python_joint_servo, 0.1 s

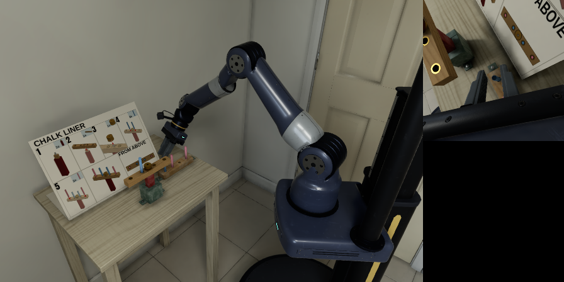R joints 36 56 71 46 52 77, 597 -234 108, 47 36 -81, 61 -80 -1, 25. Torso joints 513. Base. Camera 333 759 813, 6 -84 -54, -100 -7 0
arm.servo_j([0.629, 0.981, 1.243, 0.811, 0.900, 1.346])
arm.gripper.move(0.025)
torso.move(0.513)
base.move(0.000, 0.000, 0.000)

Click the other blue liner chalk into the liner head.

arm.servo_j([0.626, 1.010, 1.248, 0.833, 0.874, 1.317])
